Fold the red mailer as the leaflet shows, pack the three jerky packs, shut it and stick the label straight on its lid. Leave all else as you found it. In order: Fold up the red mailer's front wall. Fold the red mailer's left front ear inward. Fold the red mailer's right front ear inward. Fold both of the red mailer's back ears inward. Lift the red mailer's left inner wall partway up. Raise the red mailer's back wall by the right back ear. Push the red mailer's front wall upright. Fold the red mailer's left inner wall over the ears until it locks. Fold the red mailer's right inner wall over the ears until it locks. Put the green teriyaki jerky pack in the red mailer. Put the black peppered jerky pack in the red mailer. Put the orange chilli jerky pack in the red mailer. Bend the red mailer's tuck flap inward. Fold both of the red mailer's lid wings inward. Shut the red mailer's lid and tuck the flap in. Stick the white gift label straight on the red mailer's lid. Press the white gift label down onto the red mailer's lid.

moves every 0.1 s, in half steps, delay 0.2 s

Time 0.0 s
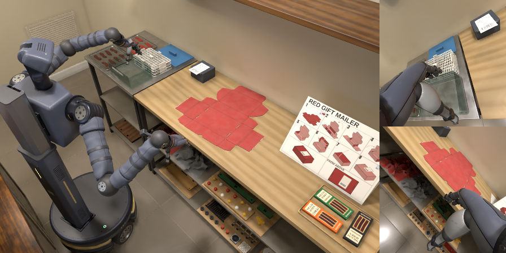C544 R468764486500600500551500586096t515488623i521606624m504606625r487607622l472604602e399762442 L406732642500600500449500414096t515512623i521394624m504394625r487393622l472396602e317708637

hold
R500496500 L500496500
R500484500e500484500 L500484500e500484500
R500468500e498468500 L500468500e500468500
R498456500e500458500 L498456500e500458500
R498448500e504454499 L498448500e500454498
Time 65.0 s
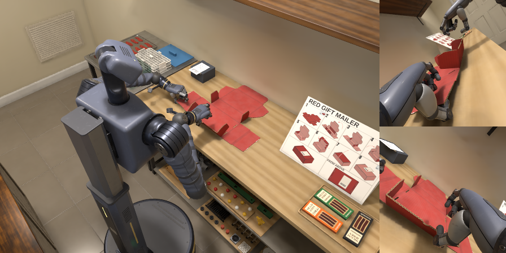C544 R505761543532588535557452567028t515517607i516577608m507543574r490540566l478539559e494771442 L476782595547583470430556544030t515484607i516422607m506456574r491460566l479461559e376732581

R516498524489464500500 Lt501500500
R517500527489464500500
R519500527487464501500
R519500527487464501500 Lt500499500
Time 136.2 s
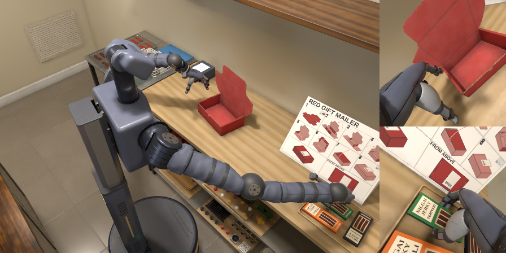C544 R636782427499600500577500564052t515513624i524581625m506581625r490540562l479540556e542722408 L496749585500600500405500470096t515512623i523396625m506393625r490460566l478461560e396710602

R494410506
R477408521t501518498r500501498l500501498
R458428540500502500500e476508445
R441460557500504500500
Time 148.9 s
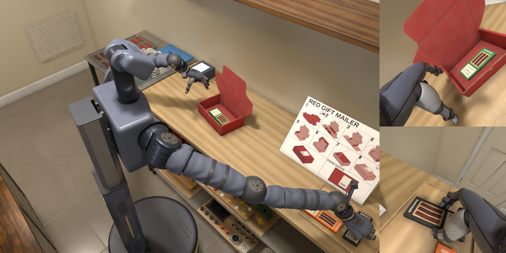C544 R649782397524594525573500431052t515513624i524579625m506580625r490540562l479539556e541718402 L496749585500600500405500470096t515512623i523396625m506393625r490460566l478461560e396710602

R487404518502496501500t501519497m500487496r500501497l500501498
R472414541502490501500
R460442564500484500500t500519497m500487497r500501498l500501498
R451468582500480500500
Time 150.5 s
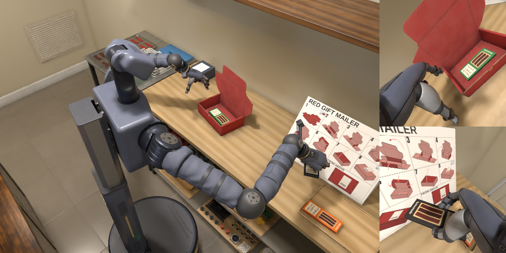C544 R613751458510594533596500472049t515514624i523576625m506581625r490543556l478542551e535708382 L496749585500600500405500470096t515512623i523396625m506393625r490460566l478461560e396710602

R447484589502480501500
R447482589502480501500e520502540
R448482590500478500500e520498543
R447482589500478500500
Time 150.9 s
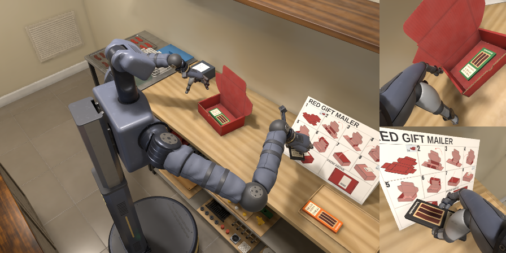C544 R601747478504594534599500487049t515514624i523576625m506581625r490543556l478542551e539710390 L496749585500600500405500470096t515512623i523396625m506393625r490460566l478461560e396710602

R447484589500480500500
R447484589500480500500
R445484588502480501500
R440486585502478501500e513500558
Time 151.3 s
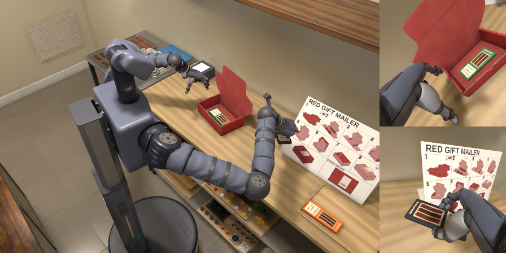C544 R589743498499594534600500503049t515514624i523576625m506581625r490543556l478542551e543711401 L496749585500600500405500470096t515512623i523396625m506393625r490460566l478461560e396710602

R431494577500478500500e510500551
R421502566500478500500e505508545
R412512551500480500500e500514533
R406518538500480500500e499514525
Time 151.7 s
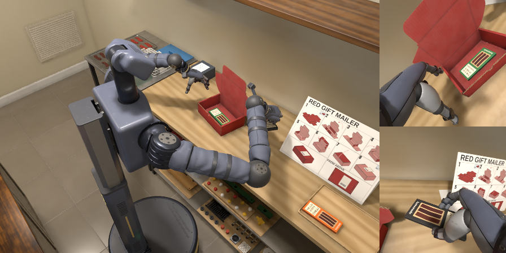C544 R574742516493594533598500519049t515514624i523576625m506581625r490543556l478542551e546711413 L496750585500600500405500470096t515512623i523396625m506393625r490460566l478461560e396710602

R403526531502480501500
R406530533502480501500
R415534546500482500500
R424532561500484500500
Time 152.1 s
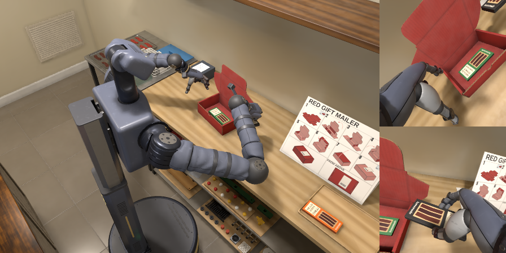C544 R553746524488594533594500534049t515514624i523576625m506581625r490543556l478542551e546715420 L496749585500600500405500470096t515512623i523396625m506393625r490460566l478461560e396710602

R438532577500488500500t499518497i501495500m499487497e489520578
R450532587500492500500e485514588
R461530593500492500500e479512593
R464528595500492500500e474512590
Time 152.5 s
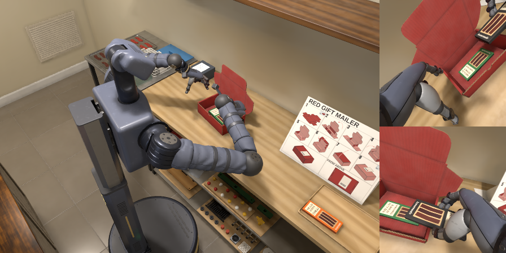C544 R538754539485594531590500544049t515514624i524575625m506581626r490543556l478542551e544721433 L496749585500600500405500470096t515512623i523396625m506393625r490460566l478461560e396710602

R464528595502494501500e468510589
R468526589502494501500
R481516554
hold
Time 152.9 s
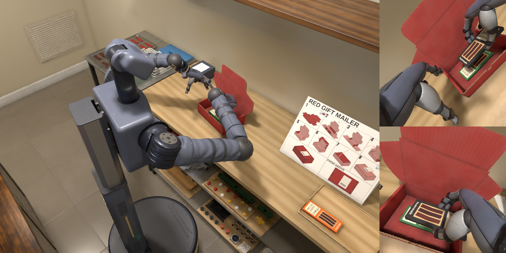C544 R529760560483594530587501549049t514514624i524575626m505581626r490543556l478542551e538723453 L496749585500600500405500470096t515512623i523396625m506393625r490460566l478461560e396710602

R504498498501500498500t501519497i499496499
hold
R502504501
R504528505500496500500
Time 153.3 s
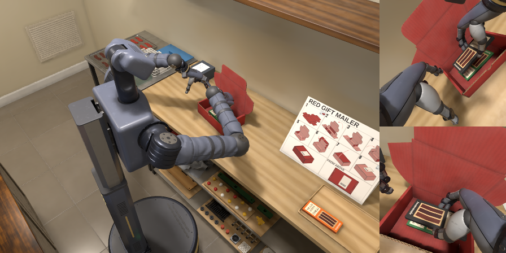C544 R528762564483594529587500550049t514514624i524575625m505581625r490543556l478542551e535724459 L496749585500600500405500470096t515512623i523396625m506393625r490460566l478461560e396710602

R506554506500490500500
R505566503
R503564499e489524495
R498548499
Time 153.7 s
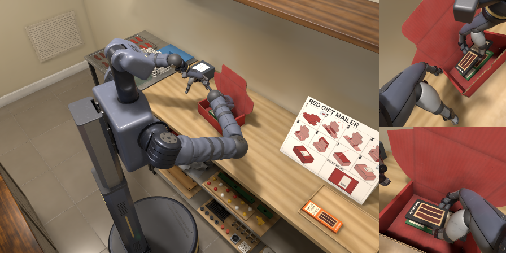C544 R529770565482594528584500554049t514514624i524575625m505581625r490543556l478542551e534727458 L496750585500600500405500470096t515512623i523396625m506393625r490460566l478461560e396710602

R497528501t501514498i500497500m501490498
R497514501t500505500i500499500m500496500
R500506500t500499500i500501500m500501500
R500508500t500498500i500502500m500502500
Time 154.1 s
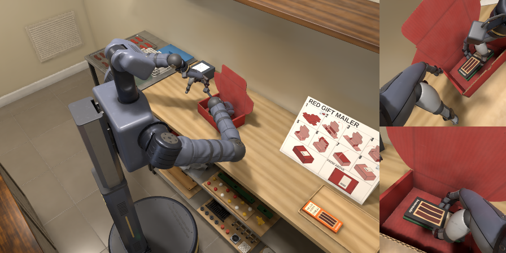C544 R529778565482594529584500554049t515514624i524576625m505581626r490543556l478542551e532731458 L496749585500600500405500470096t515512623i523396625m506393625r490460566l478461560e396710602

R500508500t500497500i500504500m500503499
Rt500496500i500505501m500504500
Rt500494500i499513501m500505500r500498504l501498503
Rt500496500i499514500m501502500r500499503l500499503
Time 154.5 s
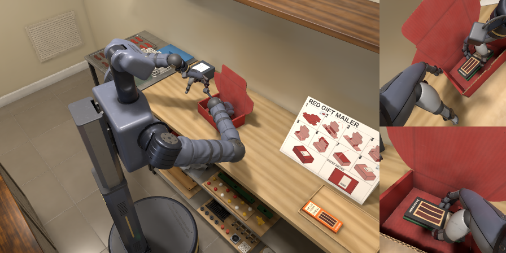C544 R529779565482594530584499554055t515511625i524577625m505585626r490543556l478542551e532731458 L496749585500600500405500470096t515512623i523396625m506393625r490460566l478461560e396710602

Ri499512499r500498506l501498505
Ri499503500r500499504l500499503
Ri500497500r500500504
Rr500500502l500500502
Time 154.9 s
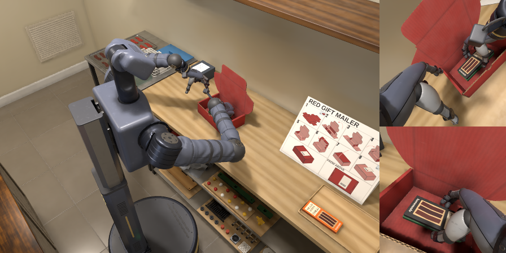C544 R529780565482594529584500554068t514506625i523592625m506588626r490541561l478540555e532731458 L496750585500600500405500470096t515512623i523396625m506393625r490460566l478461560e396710602

R501498498i501497500r500500502
Rr500500502
Ri500499500r500500502l501500502
Rr500499501
Rr500499501
R500474500
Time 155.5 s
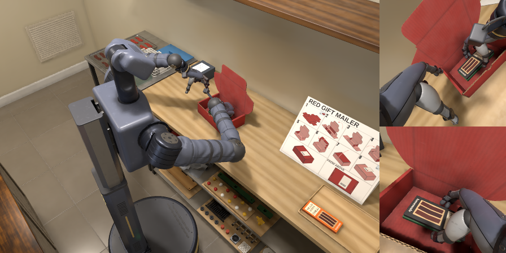C544 R529779565481594529584500554066t514506625i524587625m506587626r490541565l479540559e532731458 L496749585500600500405500470096t515512623i523396625m506393625r490460566l478461560e396710602

R500432500
R503406492498500499500t501499500i500501500m500501500e526454500
R509408475495498497500e531448491
R521430452490498494500
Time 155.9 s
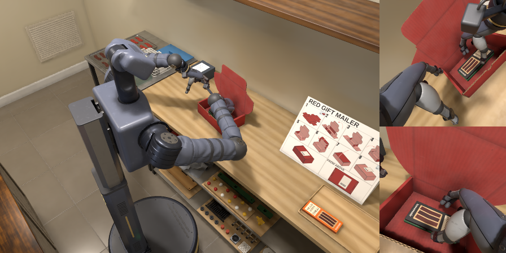C544 R529770565482594529584500554066t514506625i524587625m506587626r490540566l479540559e533729458 L496750585500600500405500470096t515512623i523396625m506393625r490460566l478461560e396710602

R529462426483496489500
R537484410480496487500
R540492405478496486500e528472440
R540494405476496485500e525468440
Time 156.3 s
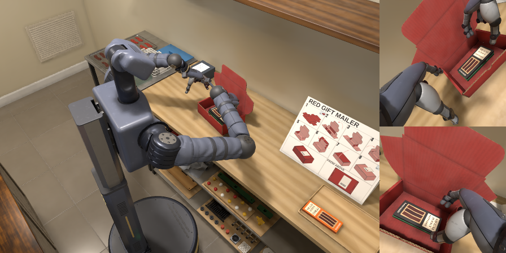C544 R534757552487597520583500555068t515505625i524588625m506588626r490540566l479540559e540720452 L496749585500600500405500470096t515512623i523396625m506393625r490460566l478461560e396710602

R539496407476496485500e521470440
R542496406480494487500
R545498405488492493500
R548500405496490500500
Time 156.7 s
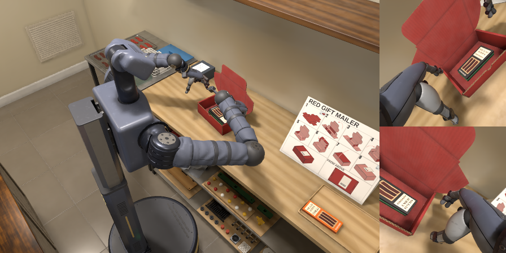C544 R543756531498600504582499557068t515505625i524588625m506588626r490540566l479540559e546714438 L496749585500600500405500470096t515512623i523396625m506393625r490460566l478461560e396710602

R550502404499488502500
R553504408500490500500e491480390
R553506411500494500500
R555506412500496500500
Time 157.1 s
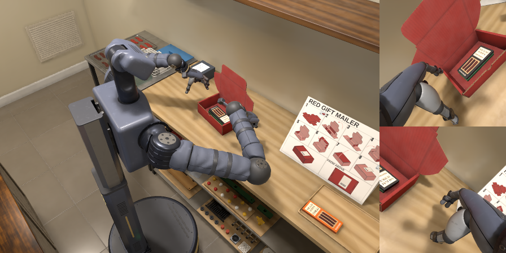C544 R554756510500600500577500564068t515505625i524588625m506588626r490540566l479540559e547711416 L496749585500600500405500470096t515512623i523396625m506393625r490460566l478461560e396710602

R555508412
R556510410
R556510410
R558510411500498500500
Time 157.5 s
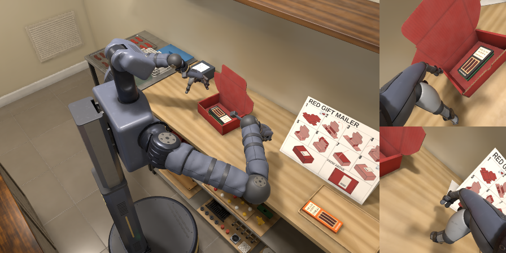C544 R566757490500600500575500566068t515505625i524588625m506588626r490540566l479540559e542707395 L496750585500600500405500470096t515512623i523396625m506393625r490460566l478461560e396710602

R557510413
R555510412
R555510412
R556510410500498500500
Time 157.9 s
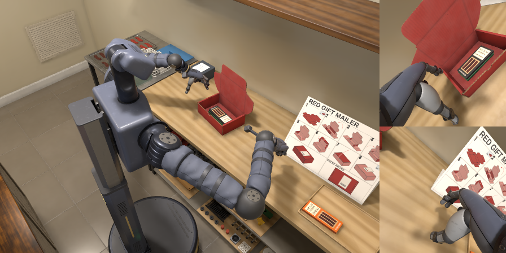C544 R579760471500600500575500567068t515505625i524588625m506588626r490540566l479540559e534704380 L496749585500600500405500470096t515512623i523396625m506393625r490460566l478461560e396710602

R558510411
R558510411
R555510412
R555510412498498499500e490488486
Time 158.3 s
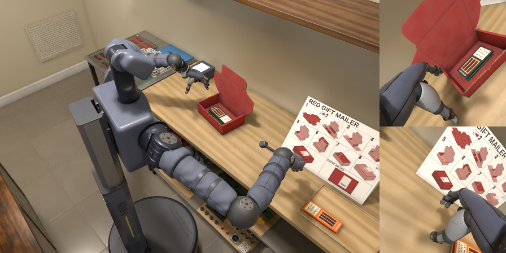C544 R591762451500600500574500567068t515505625i524588625m506588626r490540566l479540559e528701371 L496749585500600500405500470096t515512623i523396625m506393625r490460566l478461560e396710602

R555510412
R557510413
R556512410500498500500
R556510410
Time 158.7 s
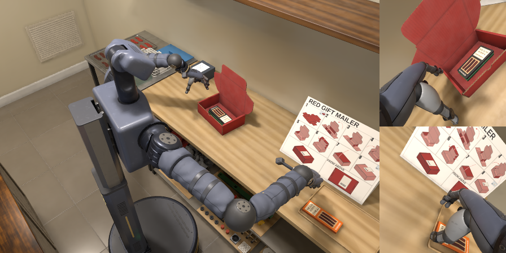C544 R604764432500600500573500568068t515505625i524588625m506588626r490540566l479540559e525699368 L496749585500600500405500470096t515512623i523396625m506393625r490460566l478461560e396710602

R555510412
R541508434
R519504469
hold
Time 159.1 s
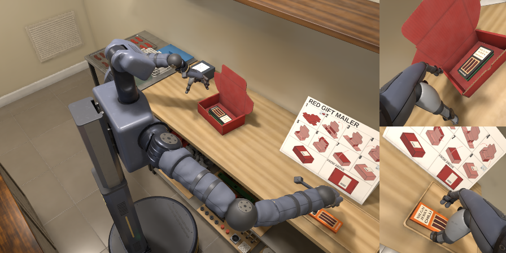C544 R616766412500600501573500568068t515505625i524588625m506588626r490540566l479540559e526701369 L496749585500600500405500470096t515512623i523396625m506393625r490460566l478461560e396710602

hold
hold
R509538508500498500500
R518574516
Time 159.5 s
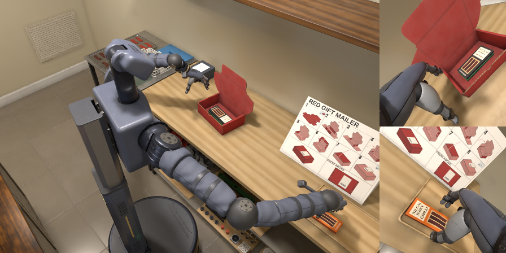C544 R617767410500600500573500569068t515505625i524588625m506588626r490540566l479540559e527702370 L496749585500600500405500470096t515512623i523396625m506393625r490460566l478461560e396710602

R515574514
R506550506t500504500i500495500m500496500
R498524499m500495500e505504508
R497508498t500504500i500495500m500495500
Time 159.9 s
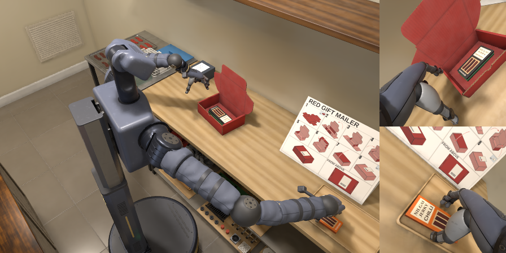C544 R620780413499600500572500569067t515505625i524588625m506588626r490540566l479540559e531707376 L497750585500600500405500470096t515512623i523396625m506393625r490460566l478461560e396710602

Rt500504500i500495500m500495500
R501504503t500504500i500495500m500495500
Rt500504500i500495500m500495500
R500502500t499500500i500499500m500499500
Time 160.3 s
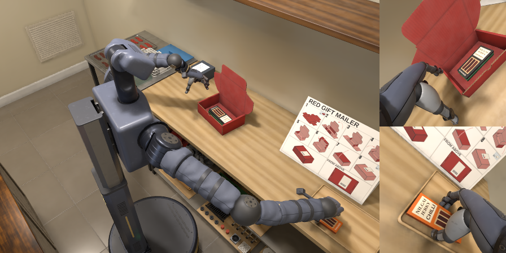C544 R620782413500600500572500569056t515510625i524581625m506582626r490540566l479540559e531708377 L496749585500600500405500470096t515512623i523396625m506393625r490460566l478461560e396710602

Rt500508500i500498500m500497499r500500499l500500499
Rt501515499i499494500m500494499r500500497l500500497
Rt501519498i499492499m500492498
Rr500500497l501500497
R500494500t501519498i499490499m500490498r500500497
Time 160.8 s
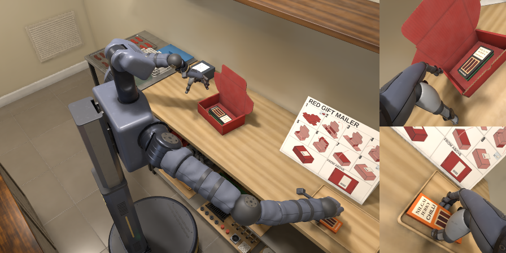C544 R620782413500600500572500569053t515511625i524580626m506580625r490540564l479540558e532708377 L496749585500600500405500470096t515512623i523396625m506393625r490460566l478461560e396710602

R500456500r500500497l501501498
R498416503r500500497l500500498
R486404519
R471418543t501519497m500491498r500501497l500500498
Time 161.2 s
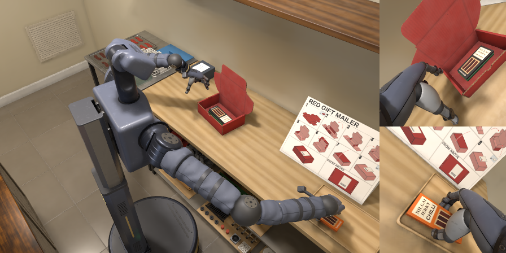C544 R620776413500600500572500569052t515511625i523579625m506579625r490540561l479540555e531707376 L497750585500600500405500470096t515512623i523396625m506393625r490460566l478461560e396710602

R459450566
R449480581
R445492588500502500500r499501499l500501499
R444494590
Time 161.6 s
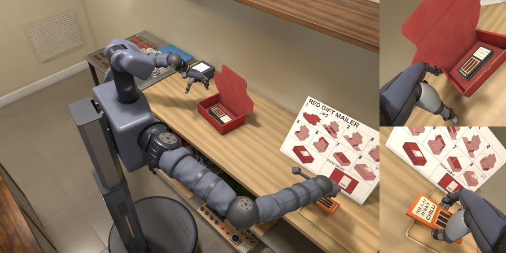C544 R613761424500600500572500569052t515512624i523579625m506579625r490541558l479540552e528700370 L496749585500600500405500470096t515512623i523396625m506393625r490460566l478461560e396710602

R442492589
R442492589r500501499l500501499e511498512
R444494590501502503500e515498517
R443494592
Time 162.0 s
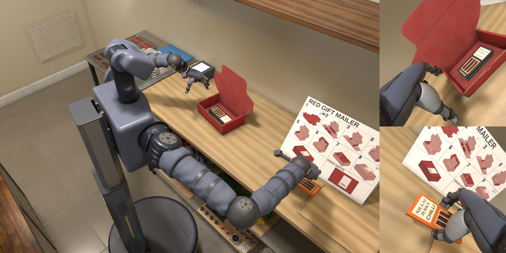C544 R600760443501600500573500568052t515512624i523579625m506579625r490541557l478541552e527699370 L496749585500600500405500470096t515512623i523396625m506393625r490460566l478461560e396710602

R444494590
R444494590
R442494589500502500500
R442492589
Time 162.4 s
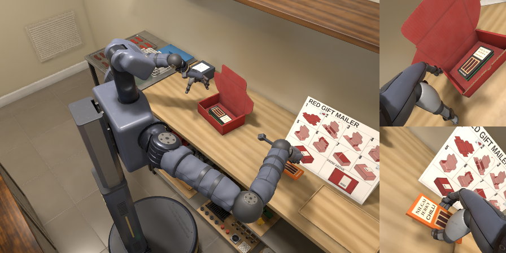C544 R588759463500600500574500568052t515512624i523579625m506579625r490542556l478542551e532700375 L496749585500600500405500470096t515512623i523396625m506393625r490460566l478461560e396710602

R444492590e533510556
R444494590500502500500e534510563
R443494587e532510570
R442494589
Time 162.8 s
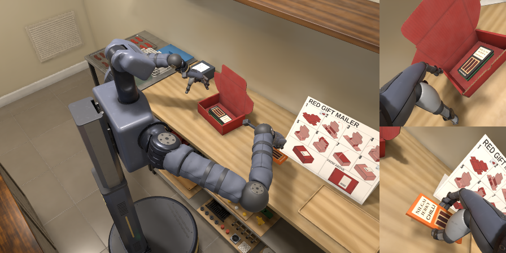C544 R575757483500600500574500567052t515512624i523579625m506579625r490542556l478542551e538703386 L496750585500600500405500470096t515512623i523396625m506393625r490460566l478461560e396710602

R442494589
R440494588500502500500
R442494586500506500500
R442496586500508500500
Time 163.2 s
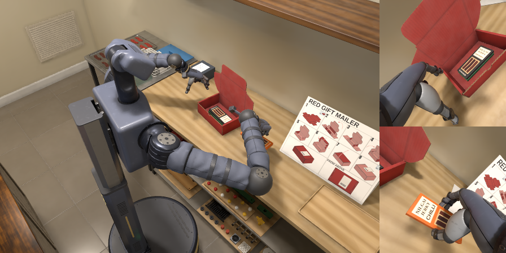C544 R562756502500600500575500566052t515512624i523579625m506579625r490542556l478542551e545706402 L496749585500600500405500470096t515512623i523396625m506393625r490460566l478461560e396710602

R439500587500510500500e506510603
R439502587500512500500e500508606
R444504590501510498500e492510608
R448508590500508500500e483512607
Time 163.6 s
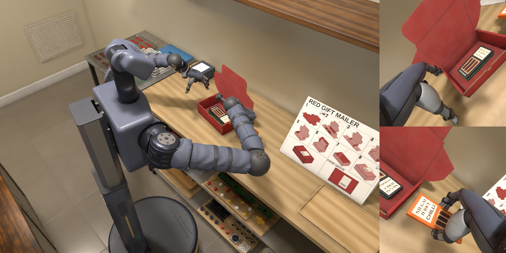C544 R549756522500600500579501561052t515512624i523579625m506579625r490542556l478542551e548710424 L496749585500600500405500470096t515512623i523396625m506393625r490460566l478461560e396710602

R453510594500506500500e475510605
R455512595e468508600
R457514596500502500500e461508596
R458514594500504500500e454506596
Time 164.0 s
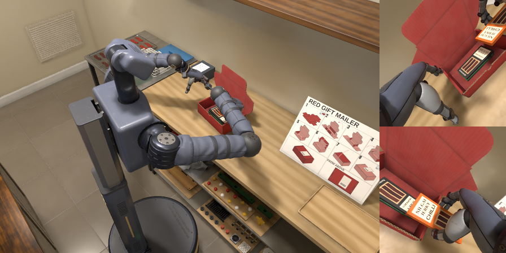C544 R538758542500600500583500556052t515512624i523579625m506579625r490542556l478542551e544712448 L496749585500600500405500470096t515512623i523396625m506393625r490460566l478461560e396710602

R458514594501504498500e447502592
R461514589e445500584
R476508553503502499500
R492502516
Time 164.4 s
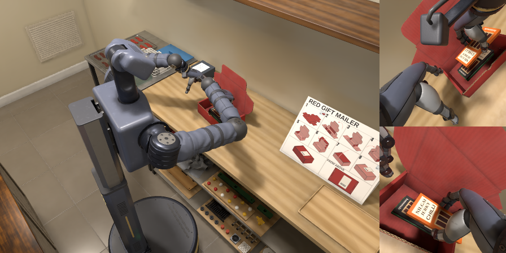C544 R529761563500600499584501554052t515512624i523579625m506579625r490542556l478542551e534713470 L496749585500600500405500470096t515512623i523396625m506393625r490460566l478461560e396710602

hold
hold
hold
hold
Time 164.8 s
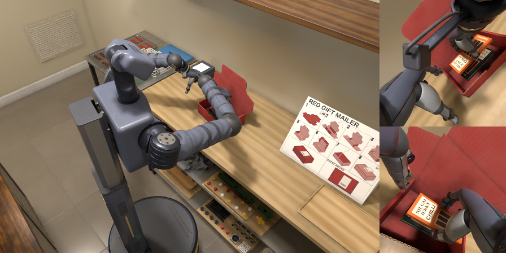C544 R527762568500600500585500553052t515512624i523579625m506579625r490542556l478542551e529713476 L496749585500600500405500470096t515512623i523396625m506393625r490460566l478461560e396710602

R502500501
R502500501
hold
hold
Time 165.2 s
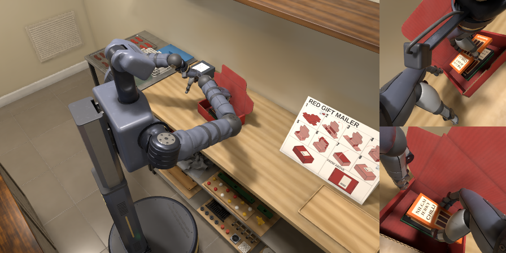C544 R527762568500600500585500553052t515512624i523579625m506579625r490542556l478542551e529713476 L496750585500600500405500470096t515512623i523396625m506393625r490460566l478461560e396710602

hold
R498540499
R498576499
R499570497
R500542500500500500500t501514499i500493499m499494499r500501500
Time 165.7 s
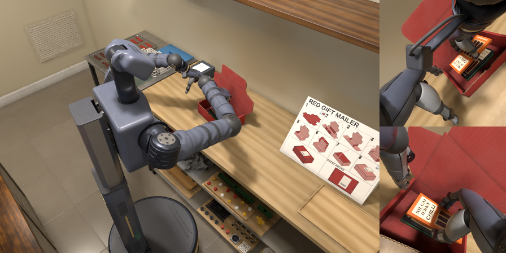C544 R527765568500600500584500554052t515512624i523579625m506579625r490542556l478542551e528715476 L496749585500600500405500470096t515512623i523396625m506393625r490460566l478461560e396710602

R500520500t500505500i500498500m500498500
R500506500t500499500i500501500m500501500r500499500
Rt500498500i500502500m500502500r500499500
R498504499t500497500i500503500m500503500
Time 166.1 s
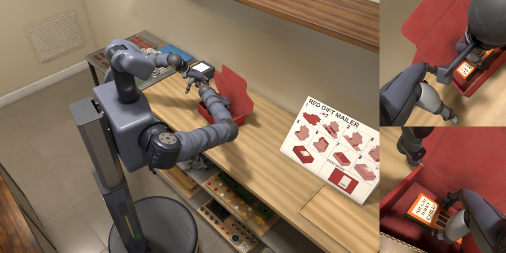C544 R527776568500600500584500554053t515511624i524579625m506579626r490543556l478542551e526720476 L496749585500600500405500470096t515512623i523396625m506393625r490460566l478461560e396710602

Rt500496500i500504500m500504500
Rt500496500i500506500m500506500r500500503l500498504
Rt500498500r500499503l500499503
Rr500499507l501498505
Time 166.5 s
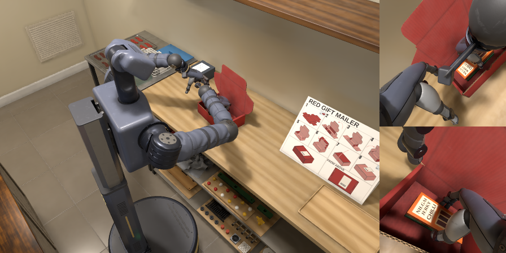C544 R527777568500600500584500553060t515507625i524583626m506583626r490542556l478542551e526721476 L496750585500600500405500470096t515512623i523396625m506393625r490460566l478461560e396710602

Rt500501500l500500503
Rl500500503
R501474498r500500502l500500502e507484500 L506482513500506496500t500490502i501508501m500509500
R501430498r500500502e516460501 L516450538502518489500t500486502i501512501m500512500
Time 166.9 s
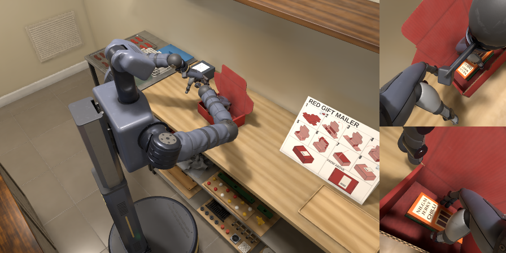C544 R527777568500600500584500554067t515505624i524587625m506587626r490540563l478540556e526721476 L496749585500600500405500470096t515512623i523396625m506393625r490460566l478461560e396710602

R502414497500494500500t500508500i500492500m500492500l501499502 L523426554503526483500t500486501m500512500
R503436492503484499500t500512500i500488500m500488500r500500501 L527420552503528480500t500492500i500504498m500512500
R504464490503474499500t500511500i500488500m500488500 L533422535503520480500i500506499m500512500
R505484492504466500500t500510500i500488500m500487500 L538428512504506482500i500510499m500512500
